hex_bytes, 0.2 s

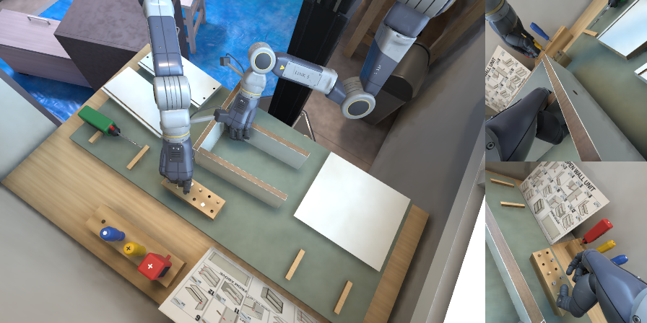R -89 701 223, 4 100 2, -2 2 -100, 10, tips 17 29 107, 18 65 107, 6 43 74, -10 41 66, -21 39 59. L 42 770 394, 15 99 -7, 56 -2 83, 10, tips 8 -34 123, 21 -59 125, 4 -58 125, -13 -57 122, -27 -56 109. Base. Camera 840, 7 93 35, 100 -7 0

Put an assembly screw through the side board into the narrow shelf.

7F184798A7EB7C177DE4D800800800800800800800800800800800800800800800800800800800800800FFF800800800800800800800800800800800800800800800800800800
